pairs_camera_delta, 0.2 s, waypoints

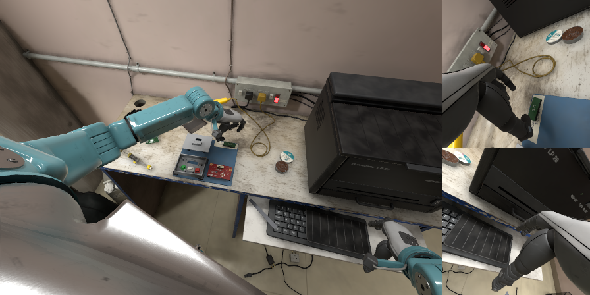R 381 248 511, 0 60 80, 52 -69 51, 96, tips 15 -12 123, 21 106 124, 4 106 125. L 34 -46 740, 0 59 80, -82 46 -34, 38, tips 16 -11 114, 16 -84 117, 6 -44 74. Base. Head 31 53. Camera 626, 0 -60 -80

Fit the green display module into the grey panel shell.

R: position x=+0 y=+0 z=+0 | L: position x=+0 y=-1 z=+2 rotation rx=+0.0 ry=+5.7 rz=+7.6 grip=-4 thumb thumb_x=+0 thumb_y=-3 thumb_z=-2 index index_x=+0 index_y=+4 index_z=-3 middle middle_x=+0 middle_y=+0 middle_z=-1 | base forward=+0 left=+0 turn_left=+0.0
